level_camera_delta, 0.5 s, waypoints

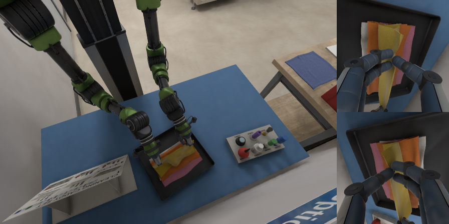R -74 799 161, 18 94 -28, -44 33 83, 0, tips 0 -7 143, 12 6 145, -12 7 145. L 67 800 248, 17 95 -28, 56 -32 -76, 0, tips 0 7 143, 12 -8 145, -12 -7 145. Base. Camera 1738, -2 88 47, 100 3 0

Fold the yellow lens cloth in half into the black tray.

R497485505500500500501t500503499i500497499m500497499 L497486505t500498499i500502499m500503499 B500500500
